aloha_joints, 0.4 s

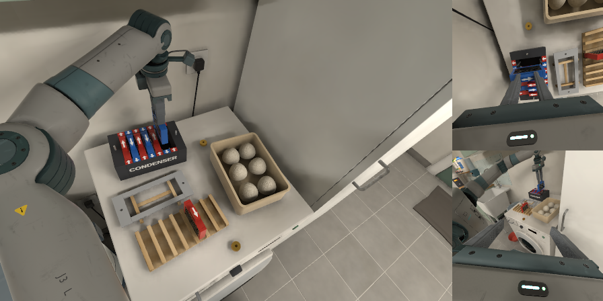R joints 15 65 36 129 -46 86 4, 362 -314 341, 23 87 -43, 85 -40 -34, 128. L joints 104 40 -96 67 95 -94 140, 743 375 192, 7 4 -100, -92 -39 -8, 35. Torso joints 662. Base. Camera 241 261 701, 59 -14 -79, -4 -99 14
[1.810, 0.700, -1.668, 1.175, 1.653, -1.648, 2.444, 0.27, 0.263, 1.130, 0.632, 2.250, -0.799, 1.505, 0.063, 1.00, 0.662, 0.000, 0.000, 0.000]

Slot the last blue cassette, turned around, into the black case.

[1.784, 0.715, -1.668, 1.212, 1.641, -1.623, 2.465, 0.19, 0.263, 1.129, 0.632, 2.250, -0.799, 1.505, 0.063, 1.00, 0.662, 0.000, 0.000, -0.001]
